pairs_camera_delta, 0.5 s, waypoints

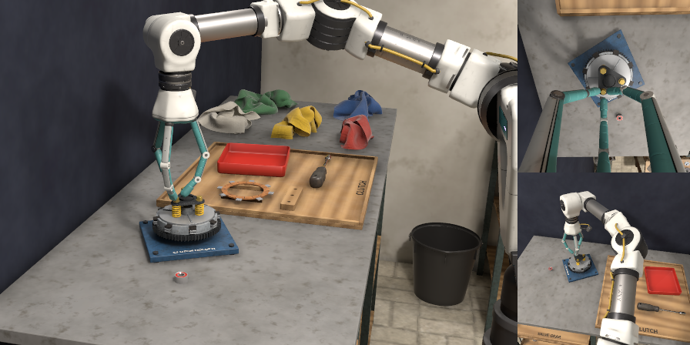R -158 37 1361, -3 94 33, 72 25 -65, 15, tips 0 -14 200, 12 7 199, -12 7 200. Base. Camera 609, 2 -94 -34

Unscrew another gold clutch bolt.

position x=-1 y=+5 z=+2 rotation rx=-1.7 ry=+66.6 rz=+23.7 thumb thumb_x=+0 thumb_y=+0 thumb_z=-1 index index_x=+0 index_y=+0 index_z=+0 middle middle_x=+0 middle_y=+0 middle_z=+0
